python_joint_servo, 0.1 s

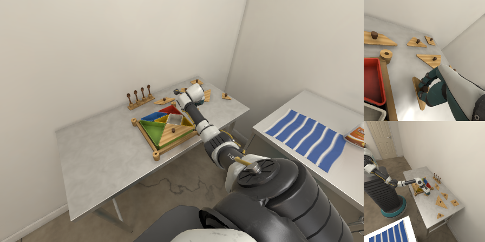R joints 32 29 61 0 -67 44, 538 -562 916, 0 0 -100, 58 -81 0, 9, tips 15 33 124, 24 55 125, 6 60 126, -10 40 59, -21 40 54. Torso joints 427. Base. Head -40 46. Camera 55 -57 1530, 53 -44 -72, -64 -77 0
arm.servo_j([0.551, 0.511, 1.057, -0.008, -1.171, 0.776])
arm.gripper.move(0.009)
arm.move_thumb(0.015, 0.033, 0.124)
arm.move_index(0.024, 0.055, 0.125)
arm.move_middle(0.006, 0.060, 0.126)
arm.move_ring(-0.010, 0.040, 0.059)
arm.move_little(-0.021, 0.040, 0.054)
torso.move(0.427)
base.move(0.000, 0.000, 0.000)
head.move(-0.698, 0.803)

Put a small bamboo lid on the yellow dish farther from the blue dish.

arm.servo_j([0.557, 0.527, 1.114, 0.010, -1.233, 0.764])
arm.gripper.move(0.000)
arm.move_thumb(0.016, 0.043, 0.122)
arm.move_index(0.023, 0.051, 0.124)
arm.move_middle(0.006, 0.053, 0.123)
arm.move_ring(-0.010, 0.041, 0.058)
arm.move_little(-0.021, 0.041, 0.053)
